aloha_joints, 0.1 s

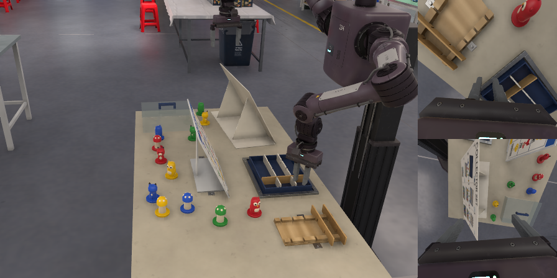R joints 148 43 -147 95 -76 37 -162, 496 -340 414, 0 0 -100, 95 31 0, 110. L joints 83 71 -121 124 -58 -22 2, 305 280 93, 0 0 -100, 71 -70 1, 24. Torso joints 841. Base. Camera 755 1404 840, -10 -88 -46, -99 10 3
[1.445, 1.244, -2.103, 2.164, -1.019, -0.386, 0.039, 0.22, 2.575, 0.746, -2.561, 1.651, -1.334, 0.651, -2.827, 1.00, 0.841, 0.000, 0.000, 0.000]

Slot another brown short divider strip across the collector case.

[1.440, 1.467, -2.083, 2.146, -1.009, -0.348, 0.114, 0.22, 2.573, 0.745, -2.561, 1.649, -1.333, 0.650, -2.827, 1.00, 0.841, 0.000, 0.000, 0.000]
